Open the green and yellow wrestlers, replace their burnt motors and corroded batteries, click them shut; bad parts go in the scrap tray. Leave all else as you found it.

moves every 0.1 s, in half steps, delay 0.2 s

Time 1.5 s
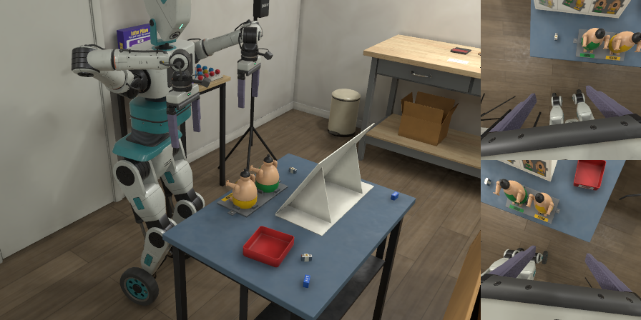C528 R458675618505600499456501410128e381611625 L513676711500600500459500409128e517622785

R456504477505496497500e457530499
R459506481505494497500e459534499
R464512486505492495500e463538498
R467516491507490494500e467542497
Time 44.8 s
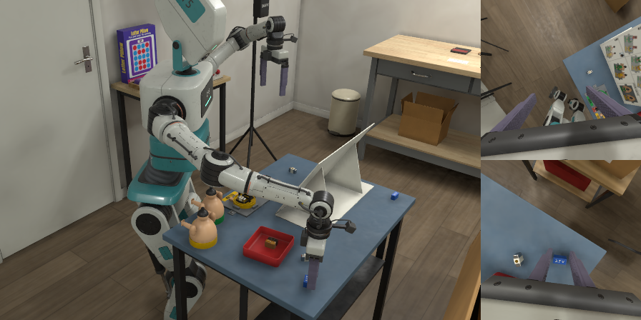C528 R558741520500600500473500404043e488661543 L538668725500600500552500415128e504630785

hold
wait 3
R498474502500496500500
R496448511500490500500
R484442540500480500500e463464473
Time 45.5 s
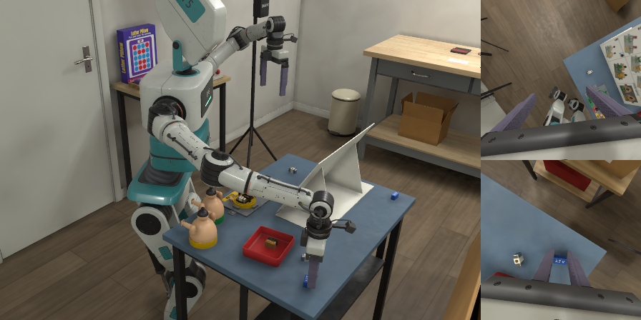C528 R558741520500600500473500404033e488661543 L538668725500600500552500415128e504630785

R471454570500474500500
R460472589500472502500
R458486597502470502500
R459494601502470502500
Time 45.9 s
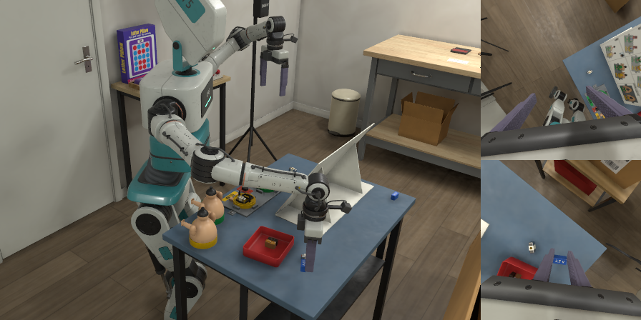C528 R555730528501600499487499401033e480655538 L538668725500600500552500415128e504631785

R460494603502472502500
R460494603502470502500e488494494
R459496601502470502500e493494497
R460496603502470502500e502496500
